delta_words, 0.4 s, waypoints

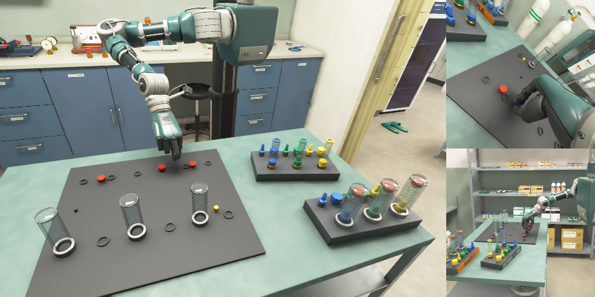R -132 445 604, 2 100 -4, 48 -5 -88, 4, tips 14 34 124, 23 51 126, 7 56 125, -9 41 61, -21 40 55. Base. Camera 501, 2 57 82, 100 -4 0

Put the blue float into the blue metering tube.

R right 118 up 74 near 43 tipaway 0 close 4t501505499i500501499m500498499r500500500l500499500 B500500500
